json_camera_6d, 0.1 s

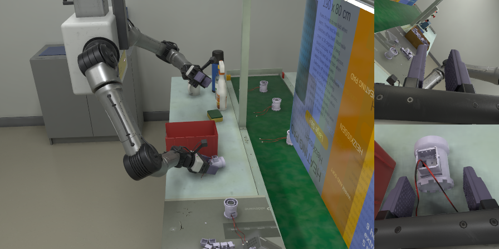R 101 178 1659, 83 26 49, 36 42 -83, 70. L 73 -185 1603, 31 32 -90, -75 -50 -44, 29. Base. Camera 1712, -4 -88 -47
{"right": {"position": [0.101, 0.178, 1.659], "rotation": [0.419, -0.872, -0.254, 0.360, 0.416, -0.835], "gripper": 0.070}, "left": {"position": [0.073, -0.185, 1.603], "rotation": [0.582, -0.808, -0.085, -0.752, -0.496, -0.435], "gripper": 0.029}, "base": [0.000, 0.000, 0.000]}

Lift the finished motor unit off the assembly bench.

{"right": {"position": [0.101, 0.178, 1.659], "rotation": [0.419, -0.872, -0.254, 0.360, 0.416, -0.835], "gripper": 0.030}, "left": {"position": [0.073, -0.185, 1.603], "rotation": [0.582, -0.809, -0.085, -0.752, -0.495, -0.435], "gripper": 0.029}, "base": [0.000, 0.000, 0.000]}
